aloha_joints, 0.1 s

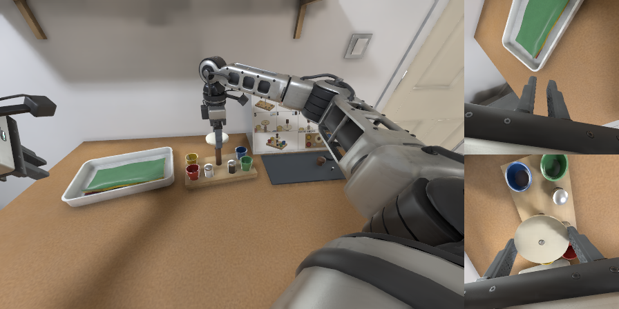R joints 92 46 -83 81 -90 99 -31, 517 -277 149, 1 1 -100, -91 41 0, 79. L joints 119 37 -107 104 -95 73 -21, 522 135 221, 50 0 -87, -87 0 -50, 18. Torso joints 345. Base. Head -35 38. Camera 111 -50 431, 64 -46 -61, -58 -81 0
[2.078, 0.637, -1.865, 1.817, -1.660, 1.279, -0.374, 0.16, 1.613, 0.805, -1.442, 1.406, -1.565, 1.723, -0.544, 0.72, 0.345, 0.000, 0.000, 0.000, -0.619, 0.658]

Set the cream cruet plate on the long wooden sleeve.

[2.078, 0.637, -1.865, 1.817, -1.660, 1.279, -0.374, 0.16, 1.607, 0.806, -1.444, 1.407, -1.568, 1.717, -0.544, 0.67, 0.345, 0.000, 0.000, 0.001, -0.618, 0.658]
